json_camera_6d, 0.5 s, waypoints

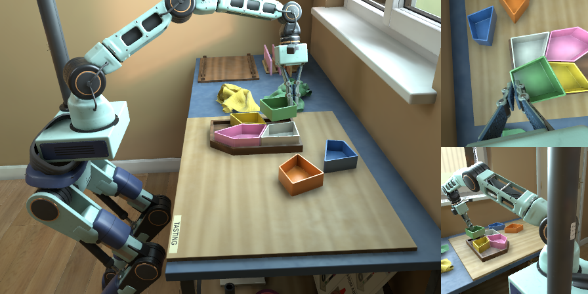R 243 -155 1312, 8 98 19, -99 10 -10, 3. Base. Camera 642, -5 -87 -49
{"arm": {"position": [0.243, -0.155, 1.312], "rotation": [0.114, 0.179, -0.977, -0.990, 0.101, -0.097], "gripper": 0.003}, "base": [0.000, 0.000, 0.000]}

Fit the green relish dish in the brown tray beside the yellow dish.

{"arm": {"position": [0.238, -0.153, 1.310], "rotation": [-0.003, 0.183, -0.983, -0.999, 0.033, 0.010], "gripper": 0.000}, "base": [0.000, 0.000, 0.000]}
